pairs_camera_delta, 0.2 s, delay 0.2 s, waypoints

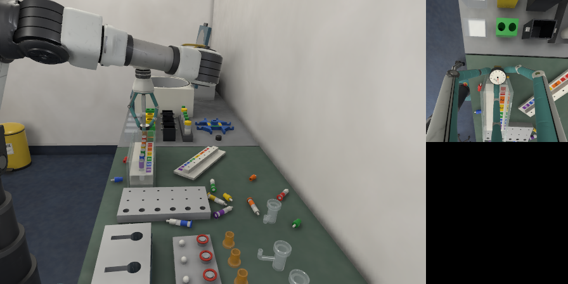R -288 -67 1162, -8 92 39, 95 18 -24, 38, tips 0 -23 198, 22 13 200, -25 13 200. Base. Camera 541, 8 -91 -40

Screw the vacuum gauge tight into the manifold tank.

position x=+0 y=+0 z=-1 grip=+7 thumb thumb_x=+0 thumb_y=-5 thumb_z=+0 index index_x=+3 index_y=+1 index_z=-1 middle middle_x=-2 middle_y=+2 middle_z=-1 | base forward=+0 left=+0 turn_left=+0.0
